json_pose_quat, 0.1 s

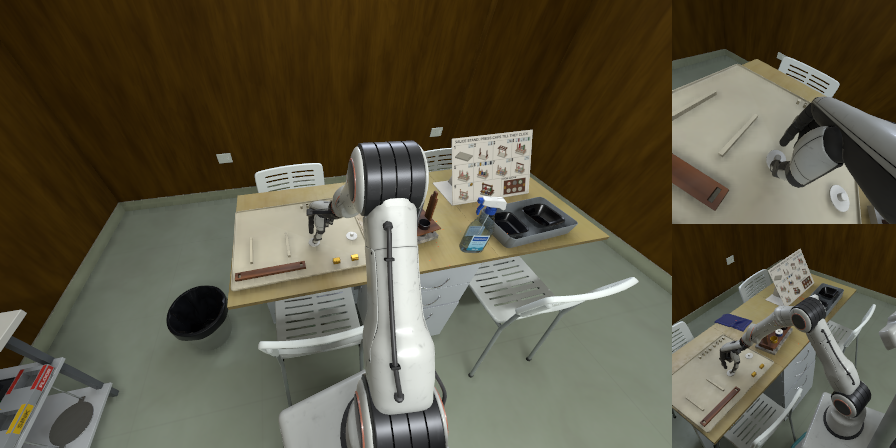R 705 -88 60, 2 26 -96, 100 -8 0, 17, tips 21 40 177, 22 94 178, 9 61 105, -14 57 94, -30 55 85. Base. Head -24 43. Camera 17 122 794, 66 -29 -69, -40 -91 0
{"arm": {"position": [0.705, -0.088, 0.060], "rotation": [0.091, -0.727, -0.673, -0.097], "gripper": 0.017, "thumb": [0.021, 0.040, 0.177], "index": [0.022, 0.094, 0.178], "middle": [0.009, 0.061, 0.105], "ring": [-0.014, 0.057, 0.094], "little": [-0.030, 0.055, 0.085]}, "base": [0.000, 0.000, 0.000], "head": [-0.417, 0.759]}

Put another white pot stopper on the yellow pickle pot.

{"arm": {"position": [0.705, -0.089, 0.043], "gripper": 0.010, "thumb": [0.022, 0.044, 0.177], "index": [0.022, 0.088, 0.178], "middle": [0.008, 0.062, 0.105], "ring": [-0.014, 0.057, 0.093]}, "head": [-0.418, 0.759]}
